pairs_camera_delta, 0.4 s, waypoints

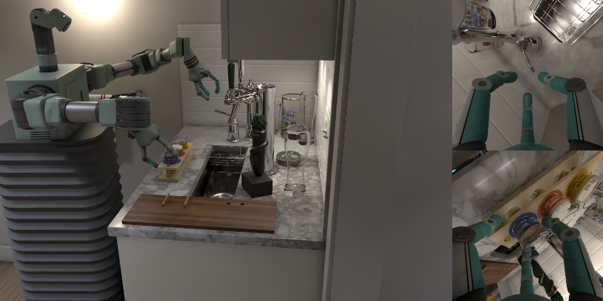R -216 13 1576, 57 62 53, 71 -70 7, 73, tips 0 -56 146, 34 16 153, -35 18 153. L -70 -249 1890, 46 75 47, -42 65 -63, 42, tips 0 29 147, 25 -15 146, -25 -15 147. Base. Camera 678, -2 -93 -37

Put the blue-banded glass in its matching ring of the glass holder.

R: position x=+6 y=-46 z=-29 rotation rx=-0.8 ry=+0.6 rz=+2.0 grip=+32 thumb thumb_x=+0 thumb_y=-12 thumb_z=+0 index index_x=+15 index_y=+11 index_z=-6 middle middle_x=-13 middle_y=+10 middle_z=-6 | L: position x=+0 y=+0 z=+0 grip=+1 thumb thumb_x=+0 thumb_y=+0 thumb_z=+0 index index_x=+1 index_y=-1 index_z=+0 middle middle_x=+0 middle_y=+0 middle_z=+0 | base forward=+0 left=+0 turn_left=+0.0
